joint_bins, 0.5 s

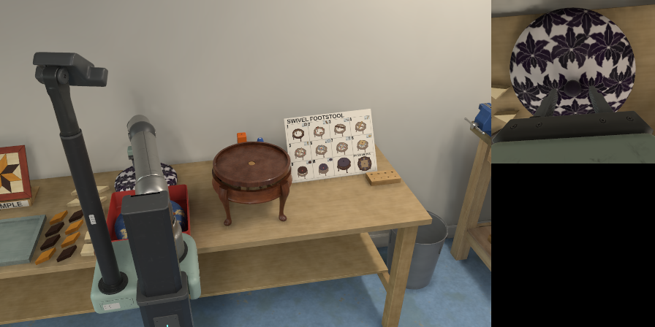R joints -5 71 8 46 -8 63 11, 741 99 83, 0 0 -100, 0 -100 0, 60. Torso joints 558. Base. Camera -1109 -142 1224, 84 -11 -53, -16 -99 -5

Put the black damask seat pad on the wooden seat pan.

128 133 128 126 128 125 128 139 128 128 128 128
